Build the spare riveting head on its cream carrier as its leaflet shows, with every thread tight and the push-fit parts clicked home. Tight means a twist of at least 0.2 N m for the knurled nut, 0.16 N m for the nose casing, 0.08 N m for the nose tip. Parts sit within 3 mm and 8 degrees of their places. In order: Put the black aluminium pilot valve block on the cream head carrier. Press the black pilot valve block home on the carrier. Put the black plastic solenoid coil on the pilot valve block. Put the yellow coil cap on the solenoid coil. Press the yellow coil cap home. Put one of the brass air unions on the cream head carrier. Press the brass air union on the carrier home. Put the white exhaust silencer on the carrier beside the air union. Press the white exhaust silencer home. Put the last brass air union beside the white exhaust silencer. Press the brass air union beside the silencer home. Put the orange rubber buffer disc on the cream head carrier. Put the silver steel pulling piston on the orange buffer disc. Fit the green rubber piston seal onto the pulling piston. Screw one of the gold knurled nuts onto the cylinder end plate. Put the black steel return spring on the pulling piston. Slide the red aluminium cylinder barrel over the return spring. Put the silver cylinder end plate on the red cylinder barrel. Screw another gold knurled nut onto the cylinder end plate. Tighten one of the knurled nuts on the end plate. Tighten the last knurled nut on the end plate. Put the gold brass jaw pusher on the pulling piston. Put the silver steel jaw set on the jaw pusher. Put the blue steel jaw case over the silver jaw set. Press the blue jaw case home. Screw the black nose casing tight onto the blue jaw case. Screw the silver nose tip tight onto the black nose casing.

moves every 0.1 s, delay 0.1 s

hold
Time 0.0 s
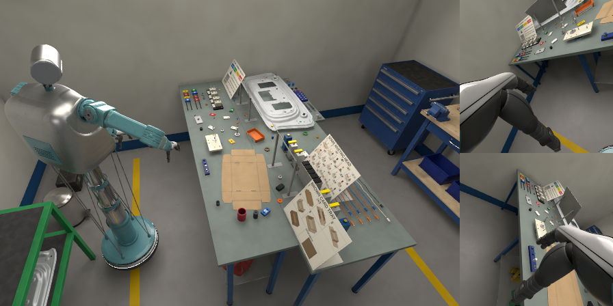C544 R413797551500600500536500593096t515488623i521606624m504606625e416697478 L326796582500600500463500407096t515512623i521394624m504394625e244753568

hold
Re501499501 Le500504501
hold
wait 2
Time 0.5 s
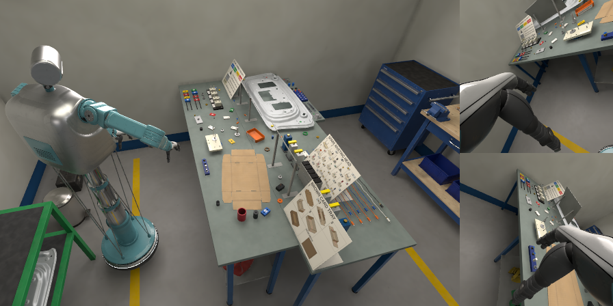C544 R413797551500600500536500593096t515488623i521606624m504606625e416697478 L326796582500600500463500407096t515512623i521394624m504394625e244754569

hold
Re501500501 Le501503500
hold
hold
hold
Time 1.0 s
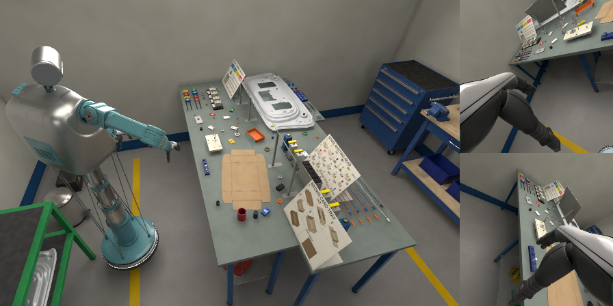C544 R413797551500600500536500593096t515488623i521606624m504606625e416697479 L326796582500600500463500407096t515512623i521394624m504394625e244755569

hold
Re501500500 Le500503500
hold
hold
hold
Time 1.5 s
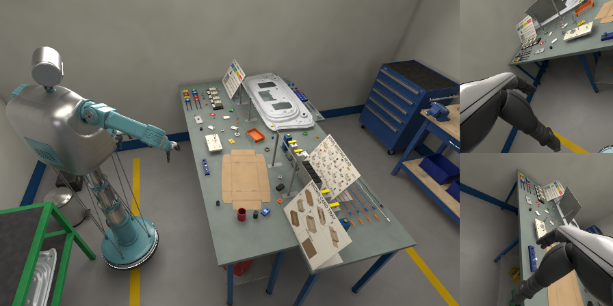C544 R413797551500600500537500593096t515488623i521606624m504606625e416697479 L326796582500600500463500407096t515512623i521394624m504394625e244756569

hold
hold
hold
Li501500500m501500500
Li502500500m502500500
Li502500500
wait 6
Ri501500500m501500500
Ri502500500m502500500
Ri502500500
hold
hold
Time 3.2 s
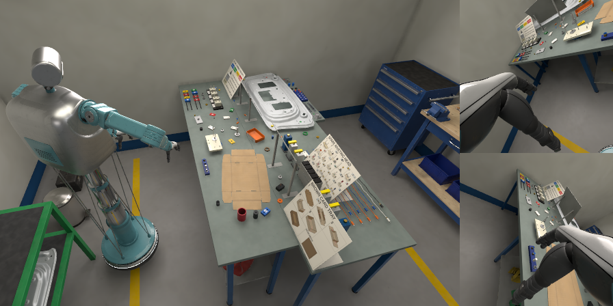C544 R413797551500600500536500593096t515488623i523605624m506606625e416697479 L326796582500600500463500407096t515512623i523395624m506394625e244756569

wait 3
B499496501
B497489503
B495481505
B493473507
B491466509
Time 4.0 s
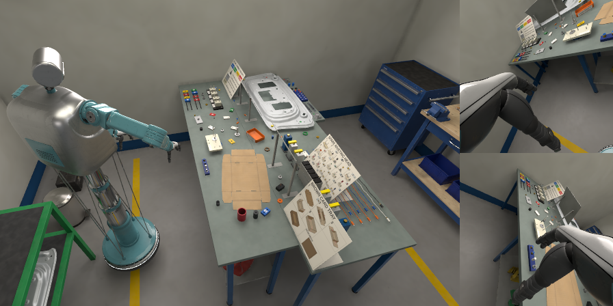C544 R418797549500600500535500594096t515488623i523605624m506606625e423697476 L330796579500600500464500407096t515512623i523395624m506394625e250756563

B489460511
B487455512
B486449513
B485444514
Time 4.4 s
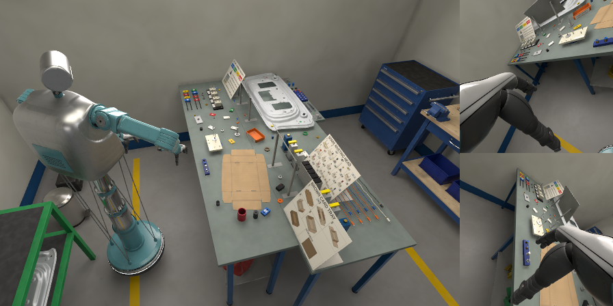C544 R432797542500600500532500595096t515488623i523605624m506606625e441697469 L343796569500600500468500405096t515512623i523395624m506394625e265756550

B484440516
B483437517
B483435518
B483433518
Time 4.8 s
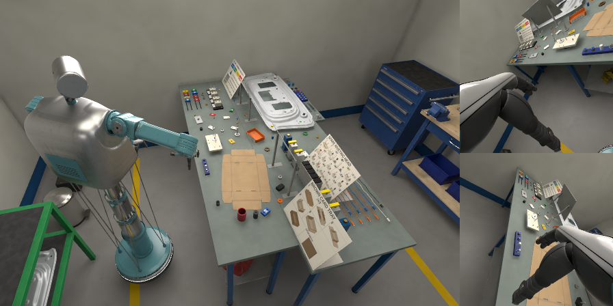C544 R454797533500600500528500596096t515488623i523605624m506606625e467697460 L364796555500600500472500404096t515512623i523395624m506394625e287756532

B482432518
B482432518
B482433518
B482435517
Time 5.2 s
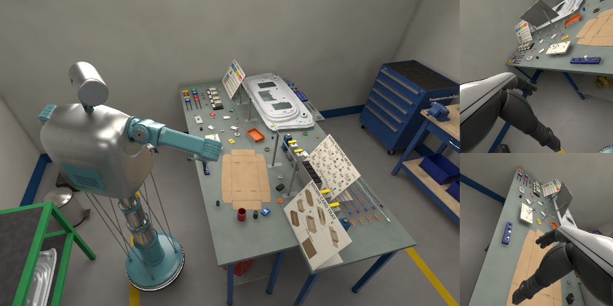C544 R478797524500600500522500598096t515488623i523605624m506606625e495697452 L387796541500600500478500403096t515512623i523395624m506394625e311756514

B483437516
B484440516
B485444515
B487449514
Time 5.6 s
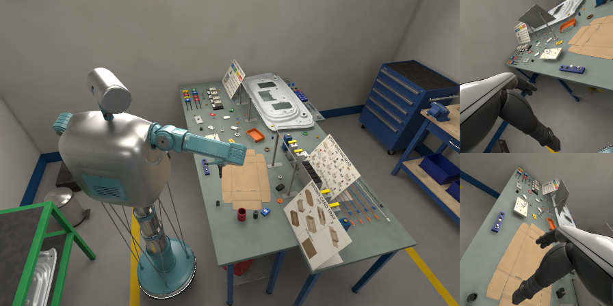C544 R501797517500600500517500599096t515488623i523605624m506606625e521697446 L409796530500600500483500402096t515512623i523395624m506394625e334756499

B488455512
B489461510
B491467509
B493473507
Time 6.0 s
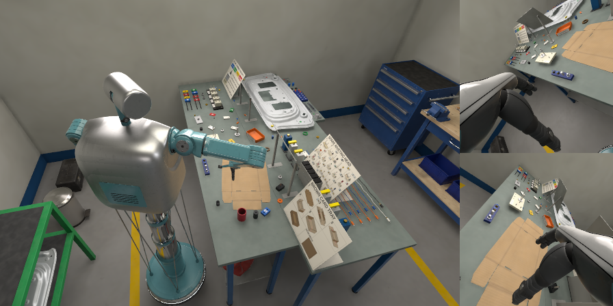C544 R517797512500600500514500599096t515488623i523605624m506606625e538697443 L425796522500600500486500401096t515512623i523395624m506394625e350756489

B494480505
B496488503
hold
hold
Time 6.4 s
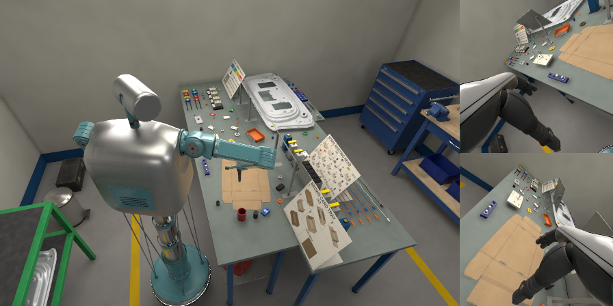C544 R524797511500600500512500599096t515488623i523605624m506606625e544697442 L432796519500600500488500401096t515512623i523395624m506394625e355756486

hold
hold
hold
hold
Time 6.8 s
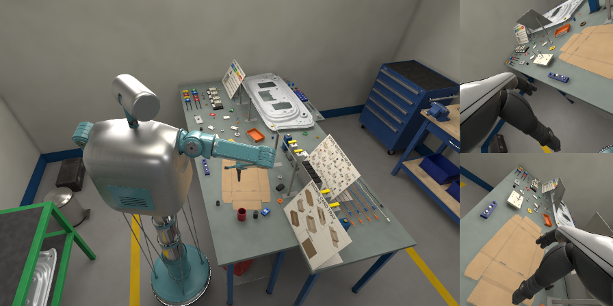C544 R523797511500600500512500599096t515488623i523605624m506606625e544697442 L431796520500600500487500401096t515512623i523395624m506394625e355756486

hold
hold
hold
hold
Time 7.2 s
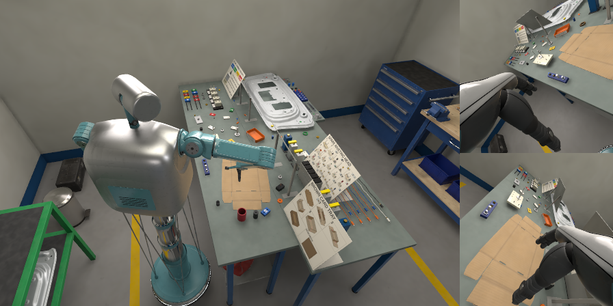C544 R523797511500600500512500599096t515488623i523605624m506606625e544697442 L431796520500600500487500401096t515512623i523395624m506394625e355756486

hold
hold
hold
hold
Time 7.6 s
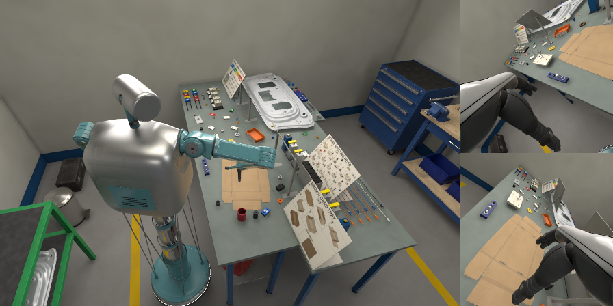C544 R523797511500600500512500599096t515488623i523605624m506606625e544697442 L431796519500600500487500401096t515512623i523395624m506394625e355756486

hold
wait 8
R503503502500502500500t500503501i500493501m500496500 L496500502500501500500t500497501i500507501m500504500
R508507503500504500500t500509501i500488501m500491500 L491501504500502500500t500491501i500512501m500509500
R514514506500508500500t500511501i501486500m500488500 L484502508500503500500t500489501i501514500m500512500
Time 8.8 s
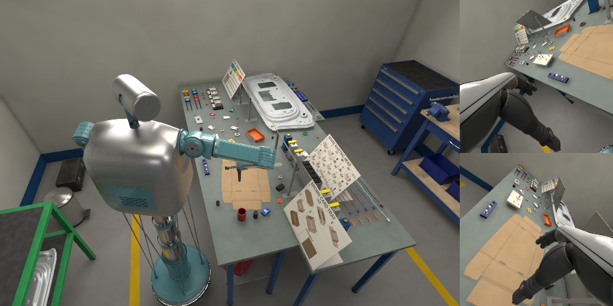C544 R524798512500600500514500599096t515490624i523601625m506604625e543699441 L430797520500600500487500401096t515510624i523400625m506396625e353756487

R520520509500511500500t500512500i501495500m500488500 L477503512500505500500t500488500i501511500m500512500
R526525513500514500500t500504500i500496500m500495500 L470504515500506500500t500489500i500512500m500512500
R530528514500516500500t500505500m501495500 L466505517500507500500t500488500i500513500m500512500
R532530515500517499500t500505500i500496500m500498500 L463505518500508500500t500487500i500512500m500512500e458491511
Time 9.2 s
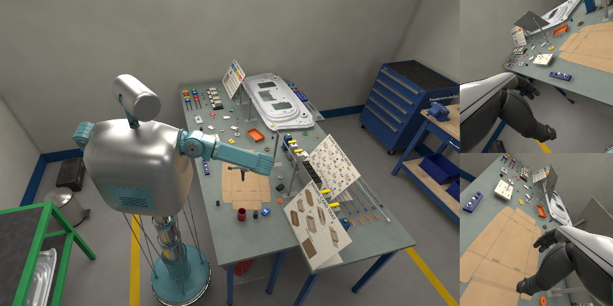C544 R533807516499600500531500595075t515501624i524590625m506592625e540711441 L420798525500600500479500402066t515495624i524416625m506412625e339754489

R532529514500517499500t500517500i500492500m500492499 L463505518500508500500t500489500i500512500m500512500e457488511
R528526513500516499500t500503500i500498500m500498500 L463505518500508500500t500490500i500510500m500512500e459485509
R524522511500513499500t500496500i500502500m500501500 L463504518500507500500t500490500i500505500m500511500
R517516508501509500500 L463505518500507500500t500491500i500503500m500505500
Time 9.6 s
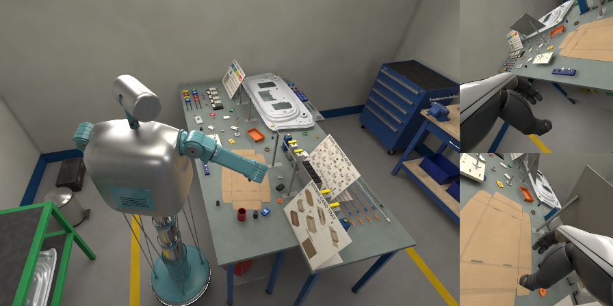C544 R545818521500600499552501585060t515511625i524585625m506587625e534724446 L404800533500600500468500405037t515481625i524431625m506428625e322748493

R511510505501506500500t500496500m500501500 L463505518500508500500t500497500m500503500
R506505502 L463505518500508500500
L463505518499508500500t500494499i499504499m500504499
R500500500 L463505518499507500500t500498500i500501500m500501500
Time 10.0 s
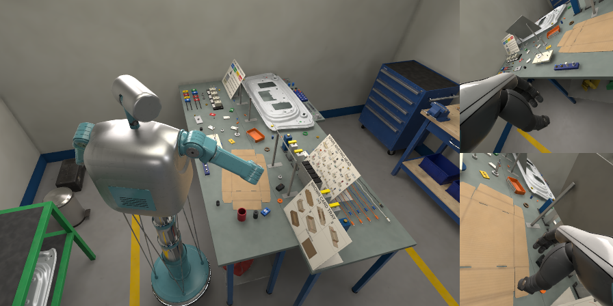C544 R550822523499600500558500581068t515505625i524588625m506589625e532727448 L389802540500600500457500409029t515476625i524433625m506432625e308739494

L464504519500507500500i500499500e474475505
L464505518500508500500e477474505
L463505518500508500500e480475504
L463505518500508500500e482477504
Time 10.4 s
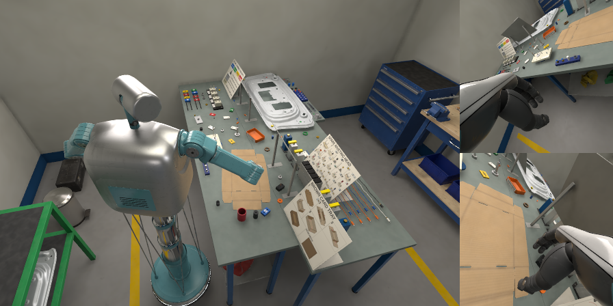C544 R550822523500600500558500581068t515505625i524588625m506589625e532727448 L371804549500600500446500416026t515474624i524433625m506433625e298729496

L463505518500508500500e485478505
L463505517500507500500e488478507
L464505517500507500500e491478509
L464505518499508500500e494478512
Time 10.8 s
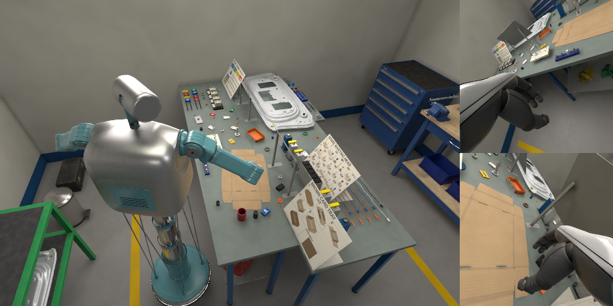C544 R549822523500600500558500581068t515505625i524588625m506589625e532727448 L358806555500600500438500421026t515474624i524432625m506433625e293720499

L465504517499508500500e497477516
L470503515500506500500e500478517
L476503512500505500500e502482516
L481502509500504500500
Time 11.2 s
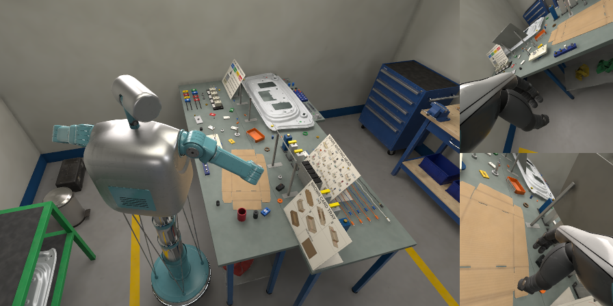C544 R549822523500600500558500581068t515505625i524588625m506589625e532727448 L344808562500600500431500428026t515474624i524432625m506433625e293711506

L486502507
L491501504500501500500
L496501501
hold
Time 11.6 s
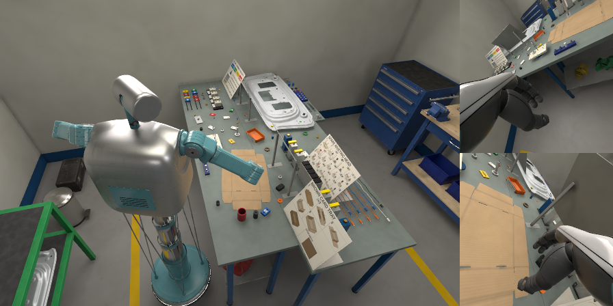C544 R549822523500600500558500581068t515505625i524588625m506589625e532727448 L339808565500600500429500430026t515474624i524432625m506433625e293710506

hold
hold
R500500500500501500500
hold
R500500500
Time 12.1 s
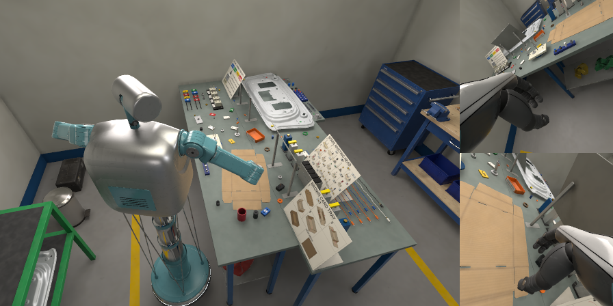C544 R549822523500600500559500581068t515505625i524588625m506589625e532727448 L339808565500600500429500430026t515474624i524432625m506433625e293710506

Re503500500 Le499499502
Re505501499 Le498500502
Re505501498 L500499501e497501501
R500499500e505501498 Le497502499
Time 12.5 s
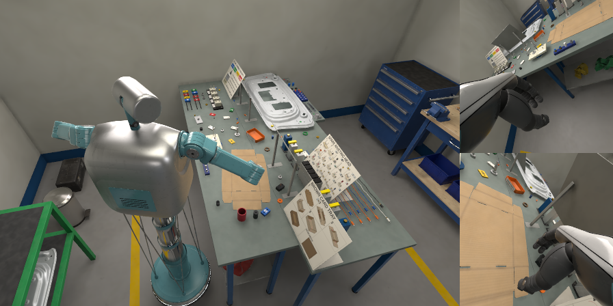C544 R550822523500600500559500581068t515505625i524588625m506589625e533727447 L339808565500600500429500430026t515474624i524432625m506433625e292711507

Re505502498 Le496503499
Re506503497 Le496504498
Re507502498 Le495504498
Re507502498 Le495505497
